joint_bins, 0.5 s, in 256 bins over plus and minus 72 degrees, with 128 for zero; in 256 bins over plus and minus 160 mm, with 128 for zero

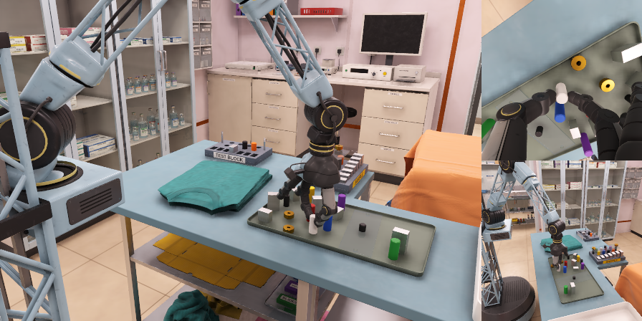R joints 52 38 4 108 0 35 -105, 485 -472 60, 2 4 -100, 56 83 4, 16, tips 0 -21 175, 30 119 162, 0 19 178, -30 119 162. Torso joints 504. Base. Camera -392 -756 537, 81 47 -34, 50 -86 0

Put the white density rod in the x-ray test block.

118 118 129 127 128 139 140 2 128 129 128 128 118 135 128 128 128 128 123 131 128 128 128 128
